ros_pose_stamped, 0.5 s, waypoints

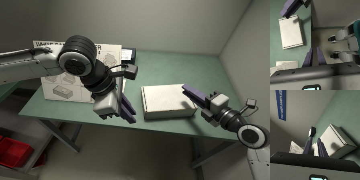R 511 -202 159, 85 44 -27, -13 -33 -93, 23. L 359 21 191, 2 -38 -93, -100 -3 0, 19. Base. Head 2 50. Camera 147 2 581, 64 2 -77, 3 -100 0
right_pose: {position: {x: 0.5109, y: -0.2025, z: 0.1589}, orientation: {x: -0.727, y: 0.330, z: -0.372, w: 0.474}}
right_gripper: {position: 0.0225}
left_pose: {position: {x: 0.3592, y: 0.0207, z: 0.1913}, orientation: {x: 0.704, y: -0.684, z: 0.139, w: 0.132}}
left_gripper: {position: 0.0185}
base: {forward: 0.0000, left: 0.0000, turn_left: 0.000}
head: {pan: 0.035, tilt: 0.872}

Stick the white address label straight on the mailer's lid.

right_pose: {position: {x: 0.5286, y: -0.1706, z: 0.1710}, orientation: {x: -0.664, y: 0.424, z: -0.192, w: 0.586}}
left_pose: {position: {x: 0.3591, y: 0.0216, z: 0.1912}, orientation: {x: 0.704, y: -0.684, z: 0.138, w: 0.132}}
base: {forward: 0.0005, left: 0.0000, turn_left: 0.001}
head: {pan: 0.032, tilt: 0.872}
